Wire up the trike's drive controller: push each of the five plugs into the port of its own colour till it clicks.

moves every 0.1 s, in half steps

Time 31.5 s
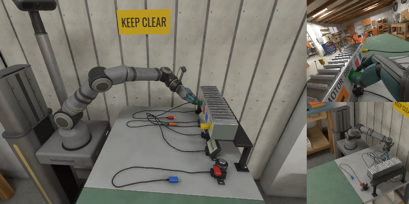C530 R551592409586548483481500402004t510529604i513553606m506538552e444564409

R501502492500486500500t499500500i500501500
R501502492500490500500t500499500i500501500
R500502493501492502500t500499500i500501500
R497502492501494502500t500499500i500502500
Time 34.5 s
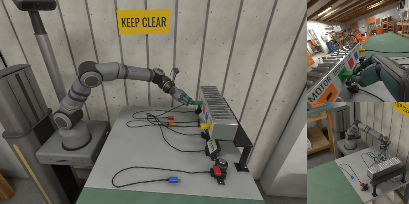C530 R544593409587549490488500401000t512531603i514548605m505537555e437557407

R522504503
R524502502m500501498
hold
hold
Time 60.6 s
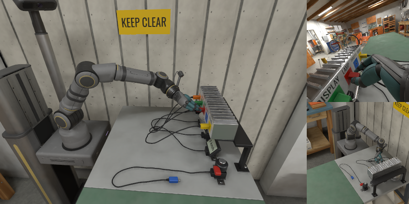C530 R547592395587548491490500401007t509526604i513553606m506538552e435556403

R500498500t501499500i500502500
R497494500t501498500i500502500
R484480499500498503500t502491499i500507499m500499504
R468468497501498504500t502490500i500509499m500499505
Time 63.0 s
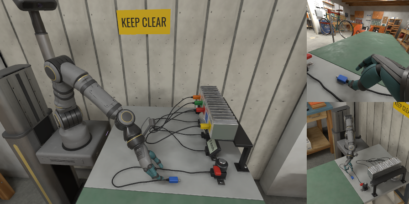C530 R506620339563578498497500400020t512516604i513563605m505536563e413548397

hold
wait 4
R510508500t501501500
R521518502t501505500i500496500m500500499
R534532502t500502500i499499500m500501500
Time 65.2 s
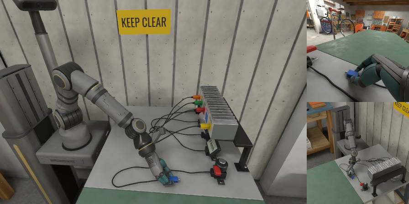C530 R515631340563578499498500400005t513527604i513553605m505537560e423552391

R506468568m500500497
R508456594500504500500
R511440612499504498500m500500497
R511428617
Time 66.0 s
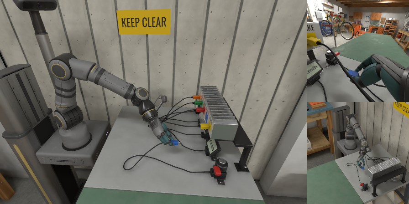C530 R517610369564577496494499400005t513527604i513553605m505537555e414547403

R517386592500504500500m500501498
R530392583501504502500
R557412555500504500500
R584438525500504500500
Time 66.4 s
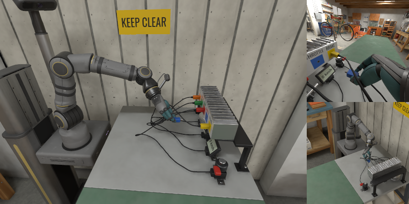C530 R521593382563577494492499400005t513527604i513553605m505538553e414547406

R597472502
R593496490500502500500e595546466
R579514488
R560518490
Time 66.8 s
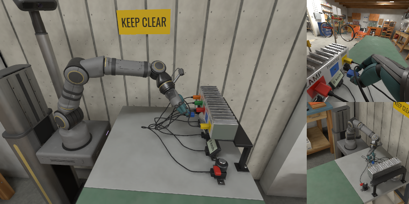C530 R535591382563578494491499400005t513527604i513553605m505538553e428553401

R540516493
hold
hold
hold
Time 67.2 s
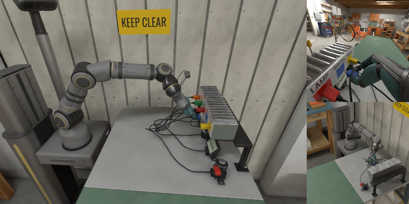C530 R540593381563577493491499400005t513527604i513553605m505538553e433556400

hold
hold
hold
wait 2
R509498498501500504500
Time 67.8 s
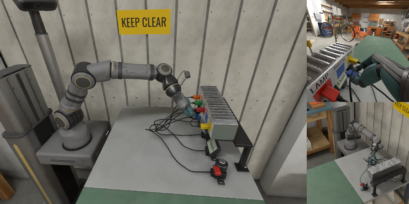C530 R540593381563577493491499400005t513527604i513553605m505538553e433556400

R517498500500500507500
R523498498
R522498499501500502500
R515500496499500486500
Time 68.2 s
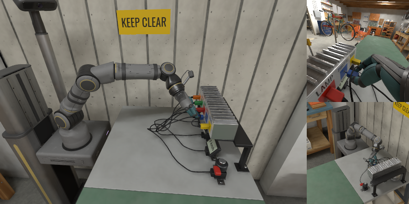C530 R543592381561579494491499400005t513527604i513553605m505538553e437558400

R509504498497500470500
R503504500496502455500
R501506502495502451500
R501506502496502448500
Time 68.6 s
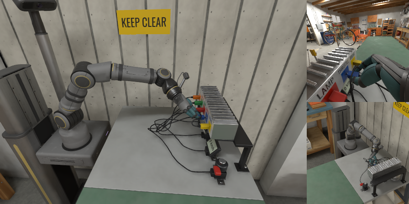C530 R544592381574566491489499401005t512527604i513553605m505538553e433556400

R501508502495500451500
R503506500498500464500
R503504500
hold
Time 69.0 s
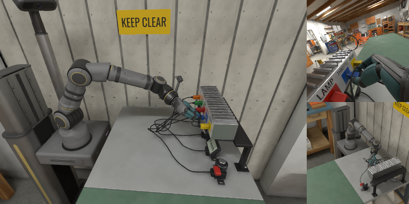C530 R544593381587548490489500401005t511528604i513553605m505538553e430554402

hold
hold
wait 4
Rt504520492i503480492m500500501
Rt505529486i505471486
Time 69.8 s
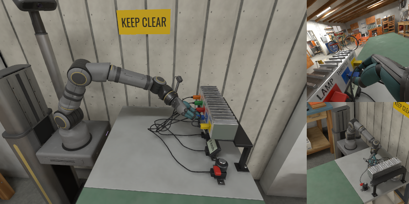C530 R544593381587548490489500401005t511528604i513553605m505538553e430553402

Rt505530485i506471485
hold
Ri506470485m500500499
hold
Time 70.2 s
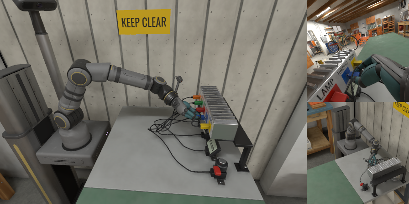C530 R544593381587548490489500401003t510529603i513553605m505538553e430554402

hold
R506500501
R507498502t506530485i506469484
R510498503500502500500
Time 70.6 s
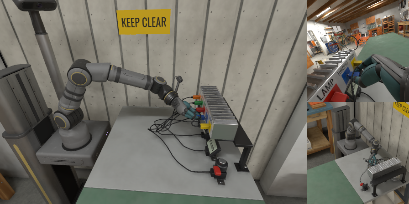C530 R544593381587548490489500401003t510529603i513553605m505538552e430554402

R514500502500504500500
R517502502500504500500
R520502503500506500500
R522502503
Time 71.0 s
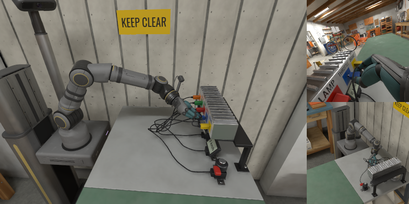C530 R545592381587548487485500401002t507530603i513553605m505538552e432555402

R526502505500504500500
R526506505500504500500
R526506505
R522506503500502500500
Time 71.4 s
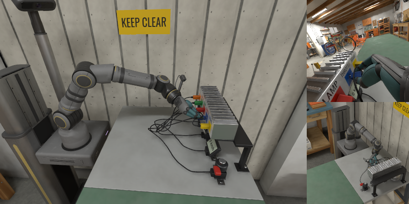C530 R546592381587547484483499402001t503532602i514553605m505538552e434556402

hold
R520508503
hold
hold
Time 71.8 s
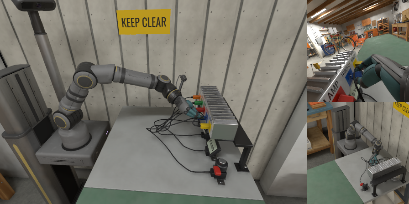C530 R547592381586547483481499402000t502533601i514553605m505538552e435557402

hold
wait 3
R512506509500496500500
R510506513500494500500
R512506513
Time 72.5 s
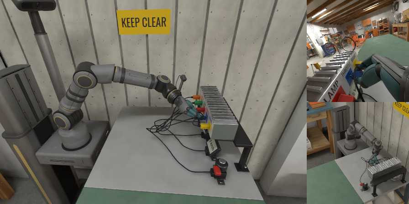C530 R547592381587547484482499402000t502533601i514553605m505538552e435557402

R517506512503498500500
R521506512503500500500
R526508511501502502500
R524508509
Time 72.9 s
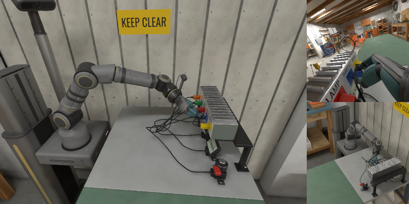C530 R547591382586547483480499402000t501534601i514554605m505538552e435557403

hold
hold
hold
R514510502502490499500t514522490i504470485
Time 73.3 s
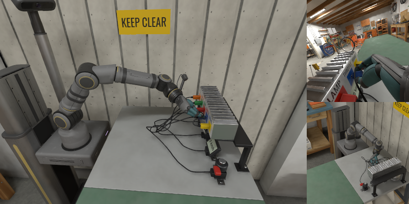C530 R547591382586547482480499402000t501534600i514554605m505538552e436558403

R508510497503486500500t514520492i504472487
R504510495501484502500t513512497i502479492m500500502
R504508495501486502500t512498502i500493498m500500505
R502508496501488502500t512489503i499503500m500499509
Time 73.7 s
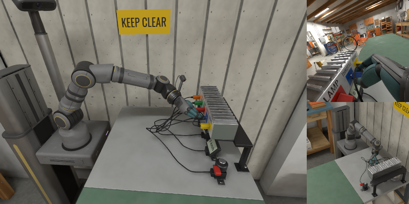C530 R547592381587548487486499401002t503530602i513553605m505537554e433556402

R501506494500490500500t511489502i500505500
R498504494t508491501i499505500
R491504494500496500500t505493501i499505500
R479506496m500500501
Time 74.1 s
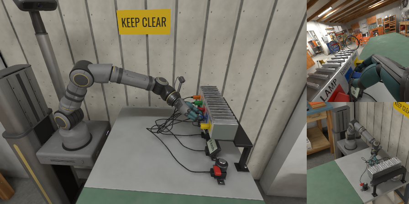C530 R547593381588548491490500400015t515519604i513558605m505537562e432555402

R469504498t500502500i500499500
R458504501t498505500
R458504504t498510498i501492498m500500498
R468504504t499514497i502488497m500500497
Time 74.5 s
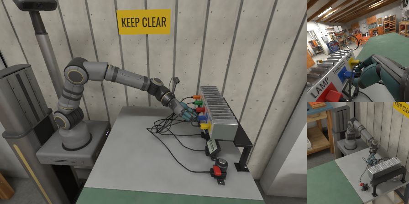C530 R541594381588547491491500400008t514525604i513554604m505536561e427552402

R480502503t500513497i502488497
R491500502m500500497
R500500500t500506498i500495499m500500497
R504500499t499493503i498507503m500500504
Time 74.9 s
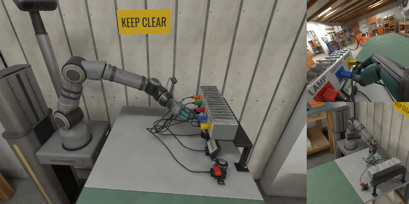C530 R539594381588548491490500400000t514535602i514545602m505537557e425551403

Rt499494502i498506502m500500504
Rt500493502i499507502m500500504
Rt500499500i500501500
Rt501506499i501495499m500500499
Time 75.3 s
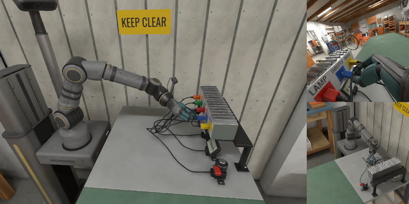C530 R539594381587548491490500400003t513529604i513552605m506536562e425551403

Rt501512497i502489497m500500497
Rt501512496i502489496
Rt501508497i501493497m500500497
Rt500506498i500496499m500500497
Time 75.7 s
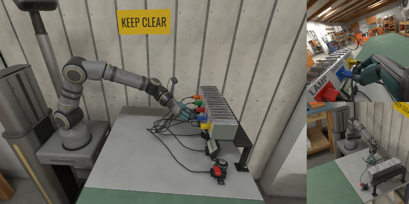C530 R539594382587548491490500400000t513534603i514546603m506536559e425551403

Rt500502499i500499500
Rt500499500i499502501m500500497
R499504498
R502506499m500501500
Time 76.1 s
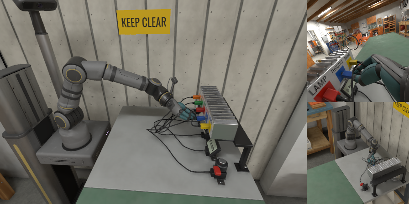C530 R539594381588548491490500400000t513533603i514548604m506537555e425551403

Rm500500501
R504504499t500499501m500500502
R507500500i500501501m500500502
R510500500t500495501i500503501m500498504
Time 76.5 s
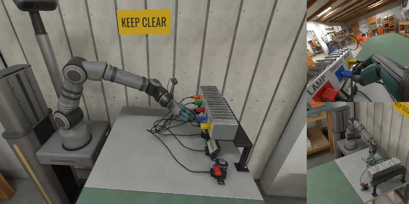C530 R539595381587548491490500400000t513532604i513550605m506537558e426551403

R513498500t500495501
Rt500495501i500502500m500499503
Rt500498500i500499500
hold
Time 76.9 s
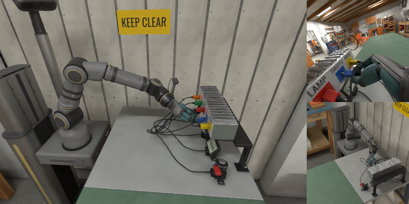C530 R540595381587548491490500401005t513527605i512556606m506535561e427552403

Ri501495499m499501501
R502500499500500500500i501493499
Ri501492498
Ri501491498m500501501
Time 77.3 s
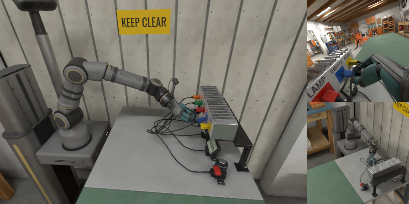C530 R540595380587548490489500401005t513528604i512554606m505536562e427552403

Ri501492498
Ri501492498
hold
R505500504
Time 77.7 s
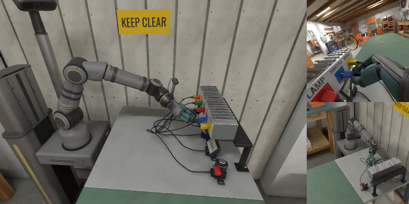C530 R540595380587548490489500401004t513527604i513551605m505537563e426552403

hold
Rt500499501i501495499
R506498505i501496499
R508498507t500499500
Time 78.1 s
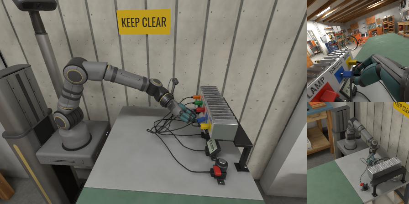C530 R540595380587548490489500401005t513526605i513551605m505537563e426552403

R509496508
R508494511
R507492512
R506490515i501495498
